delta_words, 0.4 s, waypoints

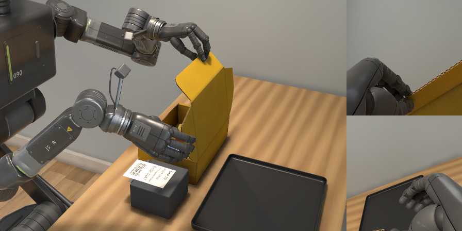R 25 540 819, 65 53 55, 64 0 -76, 41, tips 15 18 125, 21 75 125, 4 74 125, -13 75 122, -28 77 110. L 82 462 1099, 65 71 -29, -64 71 31, 0, tips 16 -40 124, 22 -52 126, 4 -53 125, -12 -53 121, -28 -50 109. Base. Camera 753, 0 51 86, 100 -1 0

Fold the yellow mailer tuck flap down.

R right 3 down 1 near 1 tipaway 0 open 1t500499500i500500500r500500500l500500500 L right 3 down 61 near 2 tipnear 7 tipright 11 open 1t502479491i498513495m500505498r500500500l501500500
